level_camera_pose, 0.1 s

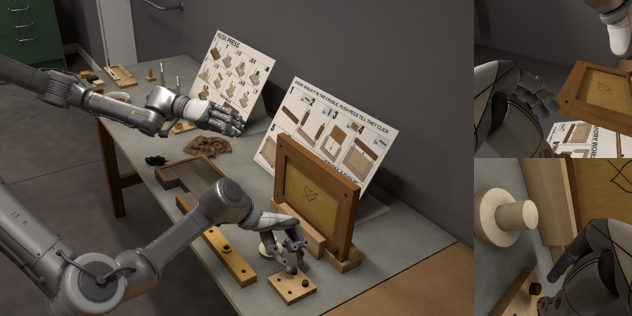R 130 746 738, 42 77 -49, 76 0 65, 10, tips 15 32 135, 17 70 136, 7 47 80, -11 44 72. L -10 585 1063, 87 49 -5, -30 59 75, 54, tips 13 -16 134, 25 -86 135, 6 -86 135, -11 -87 131. Base. Camera 791, 0 53 85, 100 0 0
R533687435542577451576500565010t500500500i500500500m500500500r500500500 L497646516587549495470559575054t500500500i500500500m500500500r500500500 B500500500

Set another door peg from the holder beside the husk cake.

R533687434542577451576500565010t499499500i500501500
